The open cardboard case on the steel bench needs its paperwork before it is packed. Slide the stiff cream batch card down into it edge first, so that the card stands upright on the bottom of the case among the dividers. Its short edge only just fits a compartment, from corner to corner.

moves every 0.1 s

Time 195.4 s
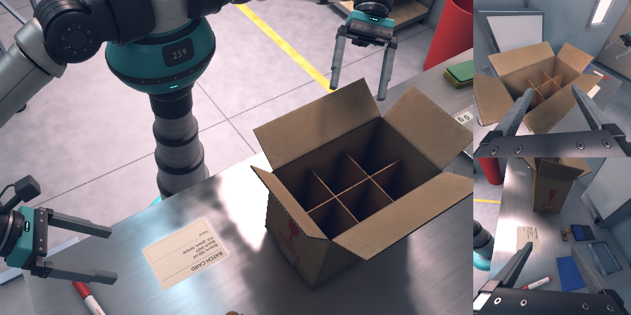C552 R453660327575565510529481406080e376650374 L557642399481550416402481511080e556651504

hold
R501502501 L498498504500500502500
R503505502500501501500 L494496510500500504500
R507509505501503502500 L487491520500501508500
R510514508502504502500 L480486530500502513500
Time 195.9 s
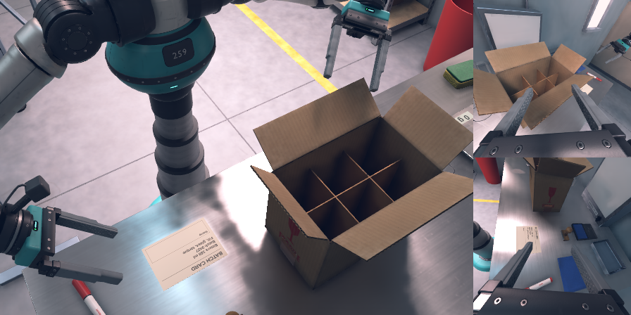C552 R455663329574566509527483405080e376651374 L553639406476548416405472511080e554654505

R512517509502505502500 L477488535501502516500
R512519509502506503500 L476493535501502518500
R513520510502506503500 L477503531501501518500
R514520510502505503500 L479516526501501518500
R513519510502505503500 L480526521501501519500
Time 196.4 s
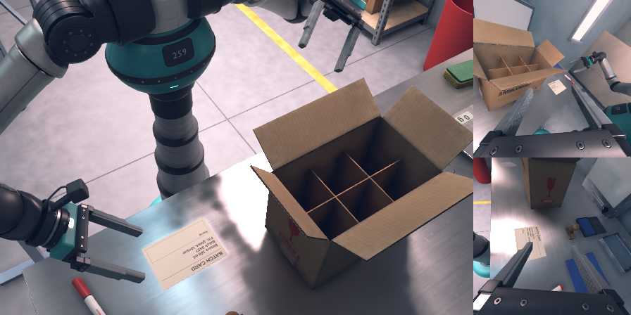C552 R462674334571570504518488402080e376655378 L541641422460538416419443512080e540667508

R513519510502505503482 L481532517501501519500
R513519510502506503500 L479536513501501518500
R513519510502506503464 L478540508501500518500
R513519510502505503500 L476542504502498517500
R513519509502505503460 L474542501502498517500
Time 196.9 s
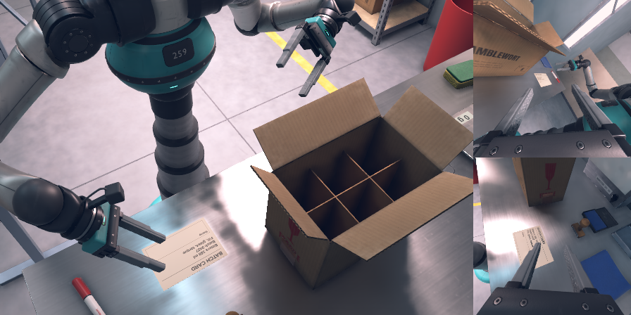C552 R469684340567574500509492401043e377659379 L529662427451524416443419510080e510678510

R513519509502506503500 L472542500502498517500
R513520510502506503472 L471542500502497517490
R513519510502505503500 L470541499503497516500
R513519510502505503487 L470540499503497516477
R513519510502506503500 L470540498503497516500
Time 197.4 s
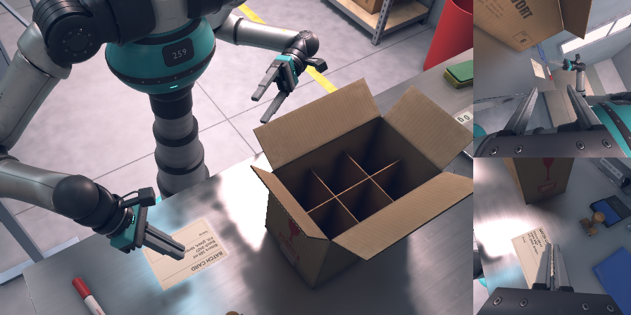C552 R476694344563578497499496400004e382664380 L514682427449512414469405506061e483678507

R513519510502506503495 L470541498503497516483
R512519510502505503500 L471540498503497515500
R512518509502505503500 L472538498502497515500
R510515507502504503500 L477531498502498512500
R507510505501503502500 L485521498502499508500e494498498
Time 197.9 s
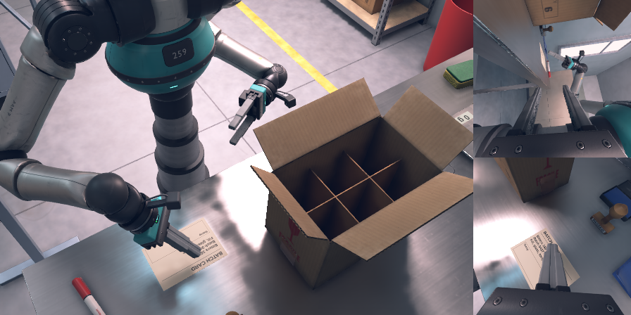C552 R482704349558581494489500401000e388671381 L497704426453500412498400501044e469675502

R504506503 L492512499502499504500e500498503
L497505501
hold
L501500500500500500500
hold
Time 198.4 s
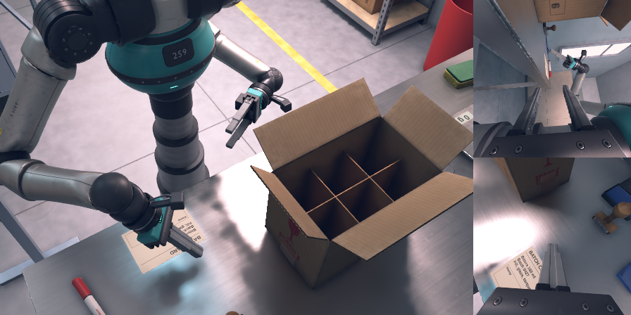C552 R483705350557582493488500401000e389672382 L496706426453500412500400500044e469674502

hold
R496501503
R491503506500501500500
R485505511501502500500
R480508514501503501500
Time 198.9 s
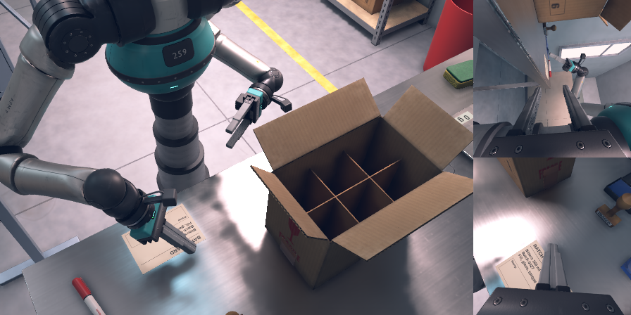C552 R478707353557582493487501401000e385671385 L496706426453500412500400500044e469675502

R481511513500503501500
R487513509
R493513506
R496512503
R499511507501499501500
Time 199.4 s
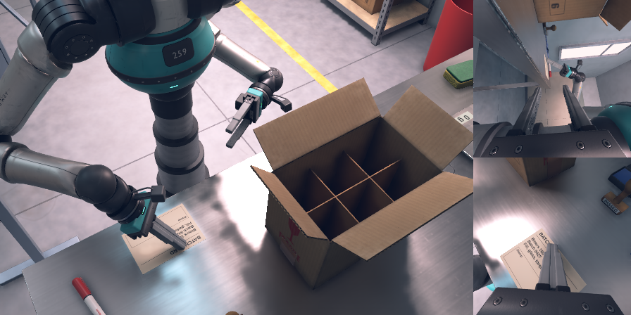C552 R474711357558581490484499401000e378669391 L496706426453500412500400500044e469674502

R502510513502496502500
R506508524502491502500 L500500499
R511507534502487502500
R514506539502485502500
R515506541502484502500
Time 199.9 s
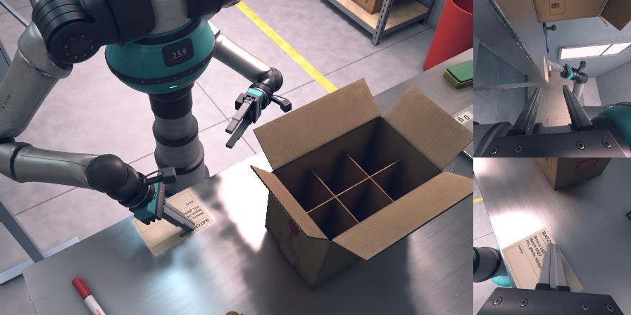C552 R478711369557582501503498400000e380670391 L496706426453500412500400500044e469675502

R514505540502484502500
R514505540502484502500
R515504540501484501500
R515504540501484501500
R514505538501484501500
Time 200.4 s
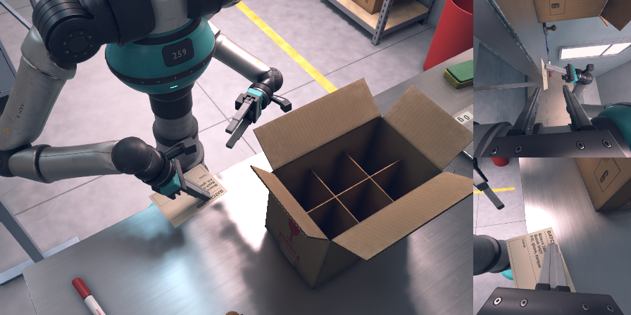C552 R485711387554583515528499404000e388676389 L496706426453500412500400500044e469675502

R513505535501485501500
R510504530501487501500
R507504523501491501500
R504504514501495501500
R502504507
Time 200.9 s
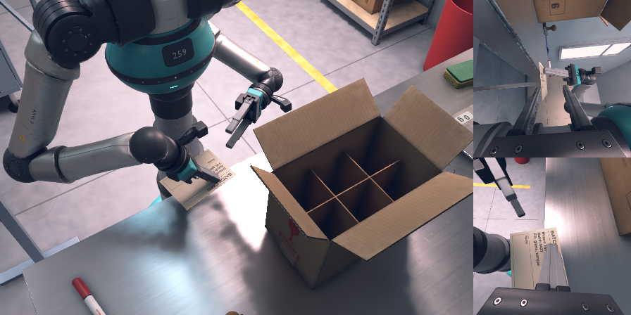C552 R490712400550583525546499411000e395680389 L496706426453500412500400500044e469675502

hold
hold
R500504502 L500501500500500500496
L498503498500498500500
L497504496500497500500e497496503
L497503497e503495510
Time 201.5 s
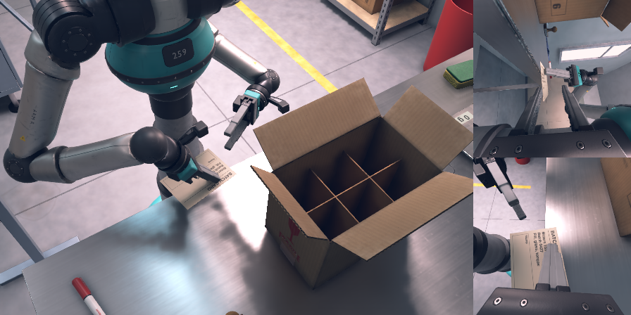C552 R490712400550583526546500411000e395680389 L495707424456500410500400500040e468674503

L500502500500499500500e508495514
L500501500500499500495e509495514
L496505496500496500500e499494506
L491511492500492500494e488494498
L489513489500491500500e484495493
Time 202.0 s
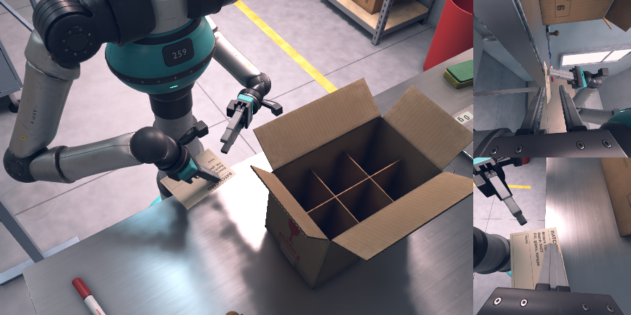C552 R490712400550583526546500411000e395680389 L492710422463500407500400500029e469671507

L490511487500492500494e488497493
L492508486500495500500e493499495
L494505485501497501497e499501497
L496502485e501503498
L496501486500500500500
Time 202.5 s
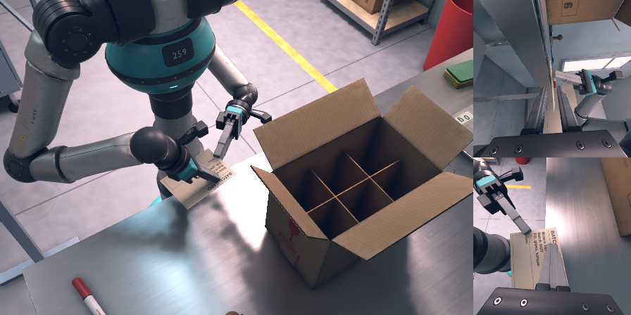C552 R490712400550583526546500411000e395680389 L489713414469500405501400500020e466671504

L497501489
L498501492e503501500
L499500496e504500503
hold
hold
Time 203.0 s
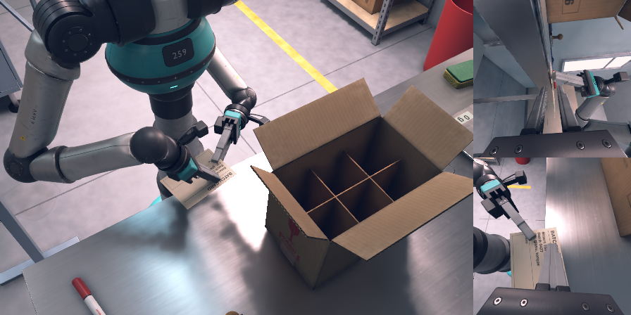C552 R490712400550583526546500411000e395680389 L488713411469500405500400500020e467672504

L500500500500500500480
hold
hold
hold
hold
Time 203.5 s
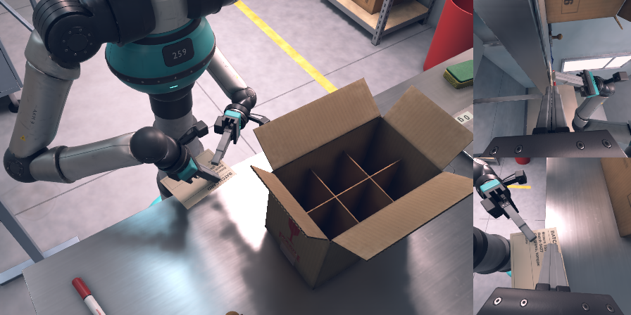C552 R490712400550583526546500411000e395680389 L488713411469500405500400500000e466672504

hold
R499501499
R498495495
R497486484500502501500 L500500500
R496479473500504500514 L500498500
R492477464500506500500 L501490499
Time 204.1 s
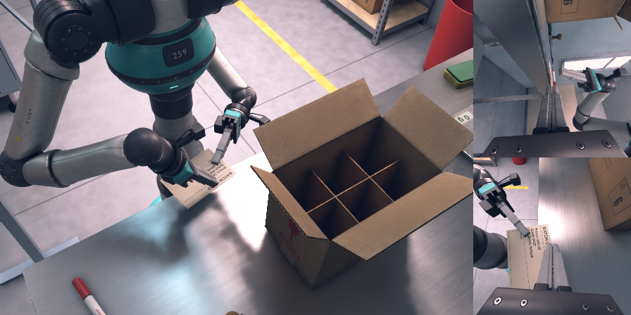C552 R489705392551583524542500409005e395678385 L488712411469500405500400500000e466671504

R488477458500509500535 L503482498500501499500
R481479456500511500500 L509473499499505496500
R473482458500512500538e472475496 L515465500498508494500
R467486460500513501500e466472503 L520461502498511492500
R465488462500513501500e466470506 L523460503497513490500
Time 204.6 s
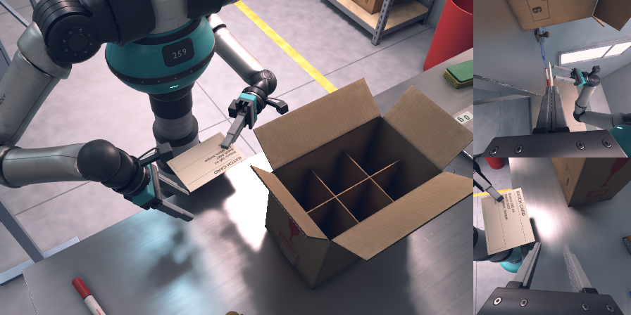C552 R475695369554583512522500402050e382665380 L495695412457502410490401503000e474671510

R469490467500511500500e471473507 L525459503496514489500
R476492474500508500500e479481508 L525459502496514489500
R485495484500505500500 L524458502497513488500
R493498492 L522456503497513488500
L521455503497513488500
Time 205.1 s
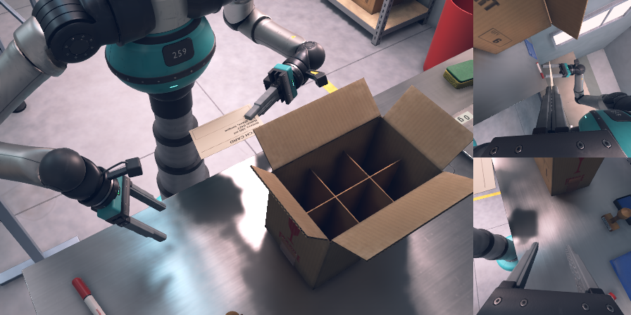C552 R466691359556583507511500401056e373656383 L509672413436510424470406513000e503677512

L521455502498513488500
L519455499498512487500e566496482
L516456495499510487500
R500500500500501500500 L512456488500508487500
L510457482500506486500
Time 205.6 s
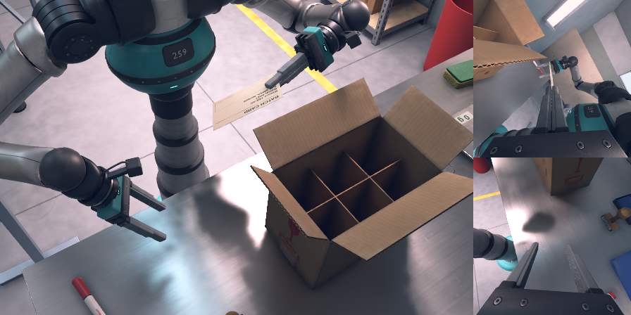C552 R466691359555583506511500401056e372656383 L517650411427525436452415521000e540671502

L508460479501504486500
L506462478501504486500
L505469481501503488500e542443483
L505477485500502491500e527449491
L504481487500501493500e518460491
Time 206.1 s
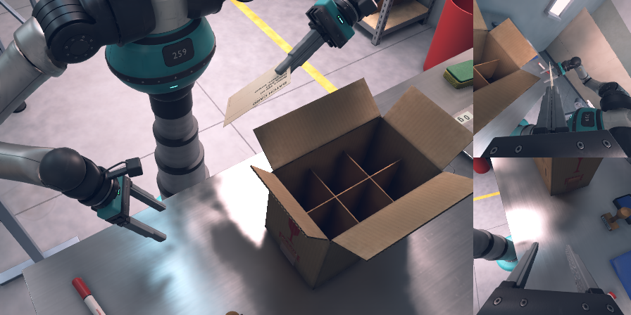C552 R466691359556583506510500401056e372656384 L521631400431544442434428523000e567643492

L504482488500501493500e514472484
L505482487500501492500e512488472
L506481485500501491500e511499458
L505479483500501489500e509500447
L505478482501501488500e507494444
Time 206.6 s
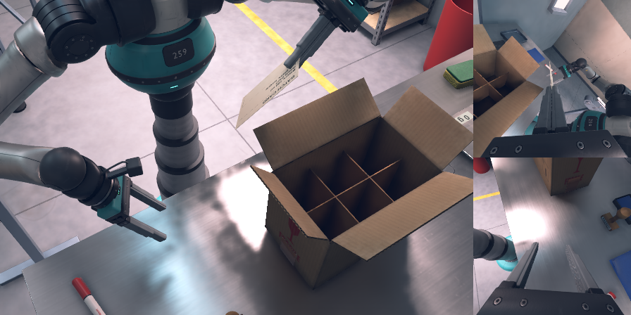C552 R466691359556583506510500401056e372656383 L524621392439556444423440524000e573636473

L508475479501501486500e504481443
L510472475501502483500e501465447
L511475473501502482500e497461454
Re501500500 L512482473501501481500e494464463
L514491473501501481500e493468474
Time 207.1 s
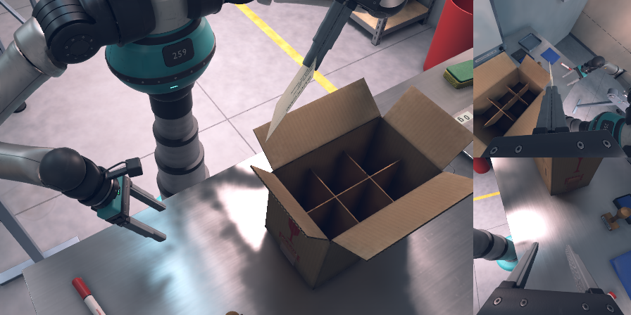C552 R466691359556583506510500401056e373656384 L530609378458575448409467525000e573620447

L515497473501501482500e493472482
L515502474501501482500e493472488
L515504474501501482500e493475491
L516509474500501485500e494485491
L517518476500501489500e496499490
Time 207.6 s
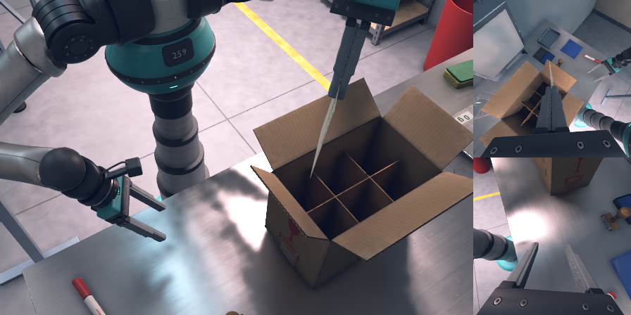C552 R466691359556583506510500401056e373656384 L537611365481585451404493527000e569607439

R500500500 L518529478500500493500
L517538481
L513540486
L509537491500500500500
L504528495
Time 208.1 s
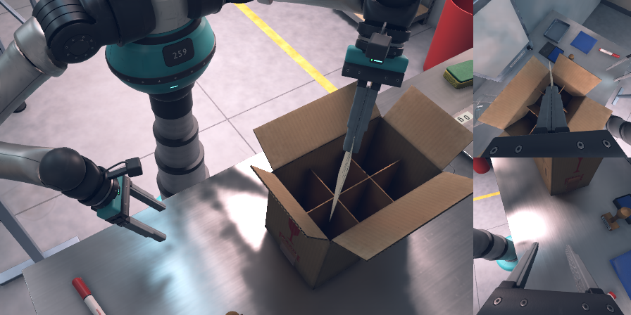C552 R466691359556583506510500401056e372656384 L545632356486587452404499527000e570616439

L501520498
L500511500
L500505500
L500501500
hold
hold
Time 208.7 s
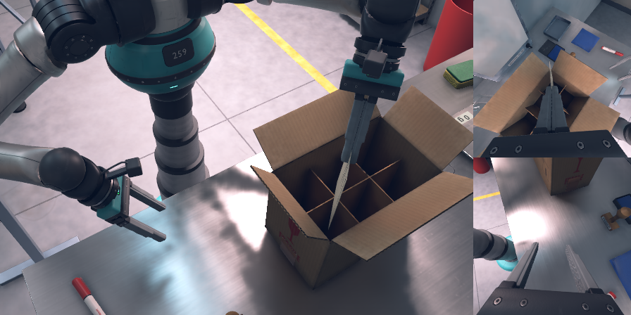C552 R466691359556583506510500401056e372656384 L545636356486586452404500527000e571619440

Le501496503
Le502488507
Le502481509
Le501480509
Le501481510
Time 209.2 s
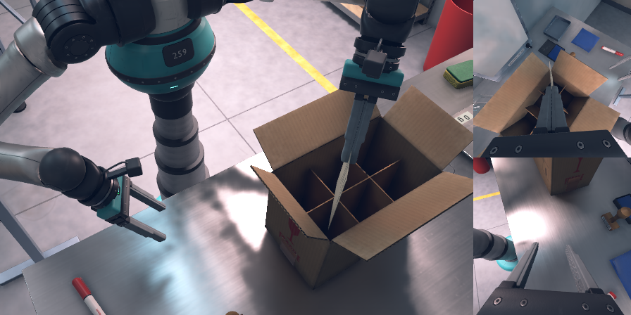C552 R466691359556583506510500401056e372656384 L545636356486587452404500527000e571612443

L500500500e500480509
Le499480508
Le498481507
Le497482506
hold
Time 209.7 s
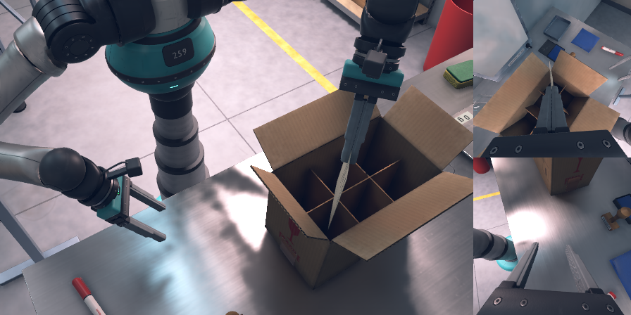C552 R466692359556583506510500401056e372656384 L545636356486586452404500527000e571602448

hold
hold
L500501500
L500502498
L499503495
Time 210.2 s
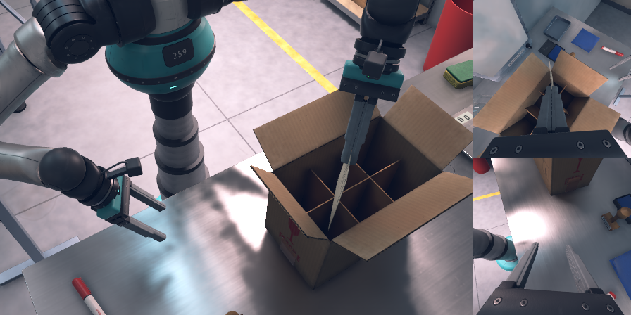C552 R466691359556583506510500401056e372656384 L546636355486586452404500527000e570602448

L499505490500499499500
L499507487
L498508488
L499509491
L500511495
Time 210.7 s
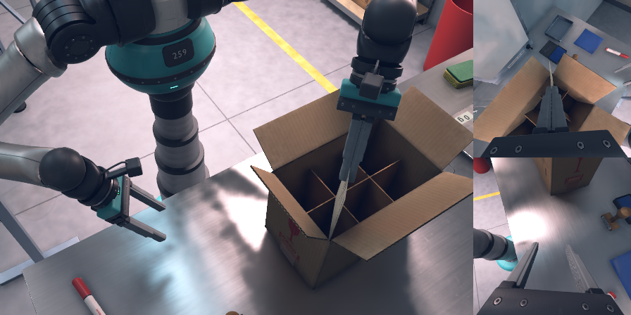C552 R466691359556583506510500401056e372656384 L545641350487587452404500526000e569603443

L500513498
L500516499
L500520500
L500526500
L500532501
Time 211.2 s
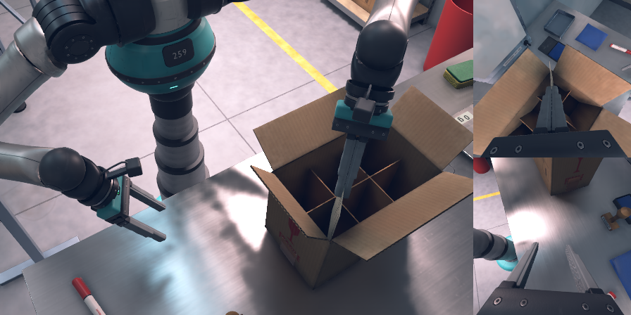C552 R466691359556583506510500401056e372656384 L545650349487587452404501526000e570607443

L501537501500499500500e503513502
L501540501e503513503
L500539500
L500536500
L500529500
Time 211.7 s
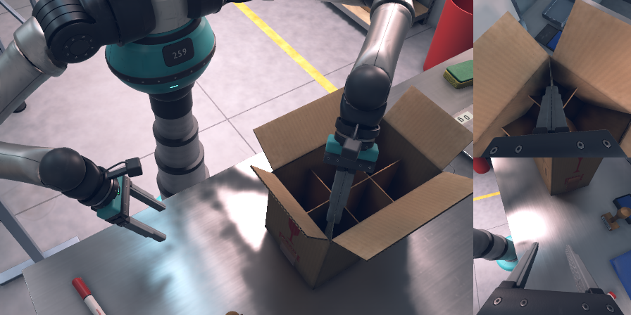C552 R466691359556583506510500401056e372656384 L545672350488587452403501526000e572615443

L500521500
L500513501
L500508500
hold
hold
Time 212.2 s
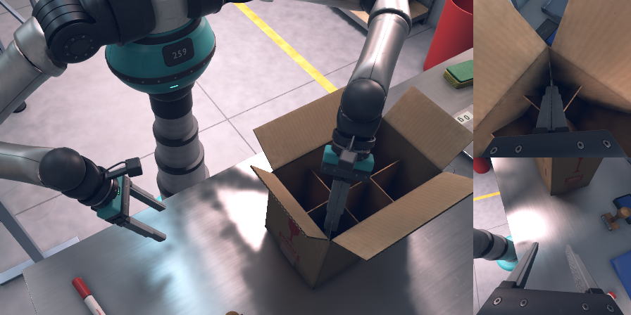C552 R466691359556583506510500401056e372656384 L545678350488587452403501526000e572618443

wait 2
L500500500
L500502500
L500505500
L500506500
L500506500
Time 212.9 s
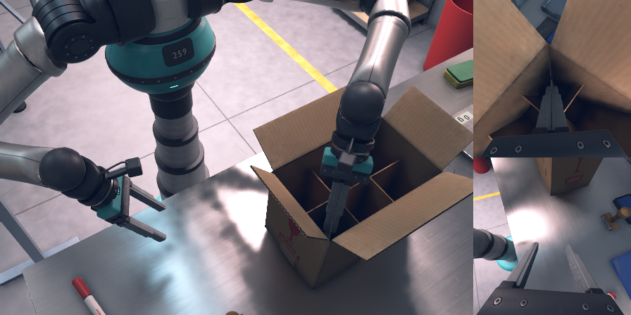C552 R466691359556583506510500401056e372656384 L545680350488587452403501526000e572619443

L500506500
L500506500
L500505500
L500500500
hold
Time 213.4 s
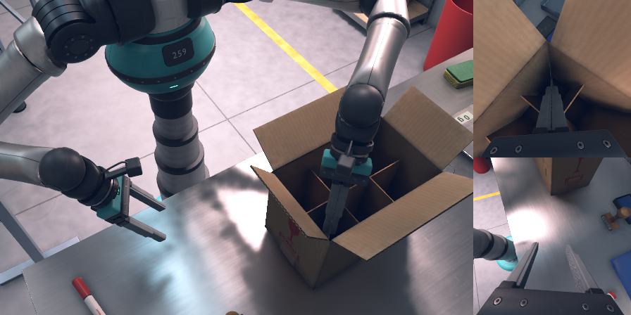C552 R466691359556583506510500401056e372656384 L545681350488587452403501526000e572620443

hold
hold
hold
hold
L500500500500500500512
hold
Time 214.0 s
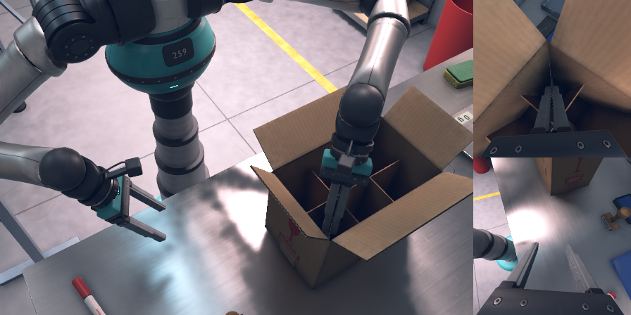C552 R466691359556583506510500401056e372656384 L545681350488587452403501526007e572620443

hold
hold
L500498500
L500494500
L501486501500500500503
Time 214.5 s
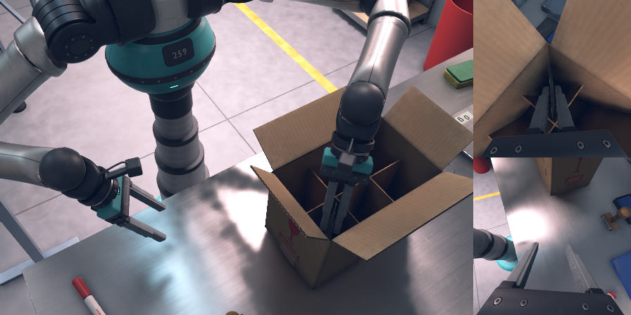C552 R466691359556583506510500401056e372656384 L545679350488587452403501526012e572619443

L501479503
L501471505500500500506
L502463507
L503457509500500500513
L503454511
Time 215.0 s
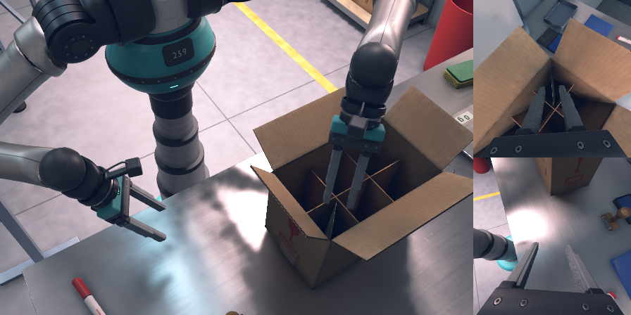C552 R466691359556583506511500401056e372656384 L546660353488587451403501526032e572613447

L504454513500500500520
L504454516e500481514
L505456517500501500515e499481513
L505458518
L504466515
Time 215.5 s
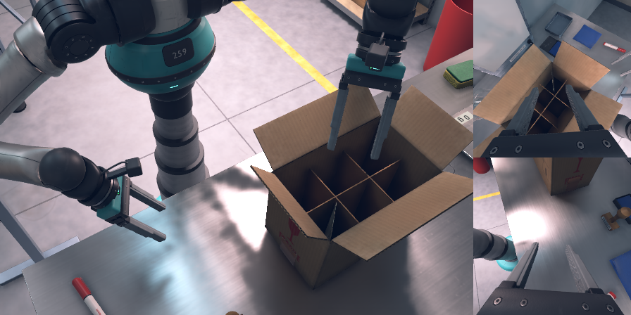C552 R466691359556583506511500401056e372656384 L548638361487586451403501526057e572603454

L503476510
L502486505
L501494502
hold
hold
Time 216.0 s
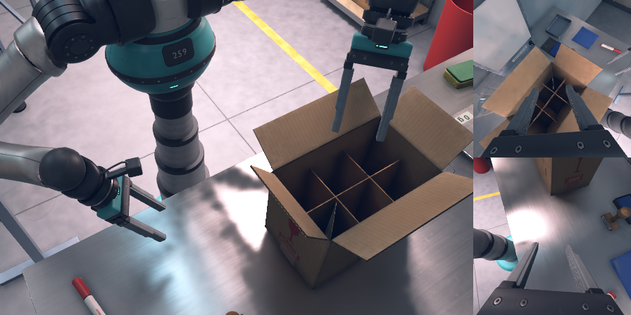C552 R466691359556583506511500401056e372656384 L549630364487586451403501526057e572601456

hold
hold
hold
hold
hold
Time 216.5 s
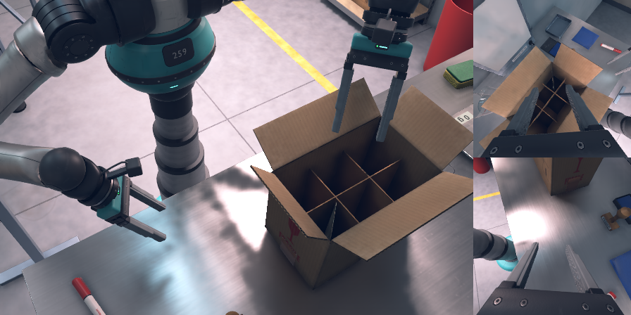C552 R466691359556583506511500401056e372656384 L549630364487586451403501526057e572601455

done
